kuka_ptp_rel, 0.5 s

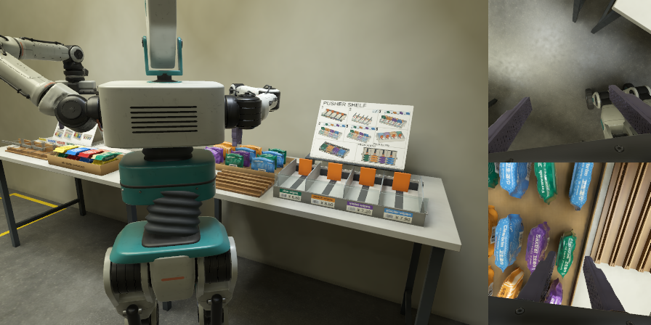R joints 91 32 -88 50 -90 93 142, 613 -313 147, -1 1 -100, -83 56 1, 46. L joints -23 125 35 108 123 -87 34, 396 332 291, 0 0 -100, 0 -100 0, 128. Torso joints 363. Base. Camera -916 -37 531, 93 -19 -30, -20 -98 2

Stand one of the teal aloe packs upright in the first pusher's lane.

R: PTP_REL {A1 -0.99, A2 -3.81, A3 -0.24, A4 -5.33, A5 -0.22, A6 -0.82, A7 0.74}
L: PTP_REL {A1 -0.07, A2 0.02, A3 0.00, A4 -0.06, A5 0.00, A6 0.02, A7 -0.04}
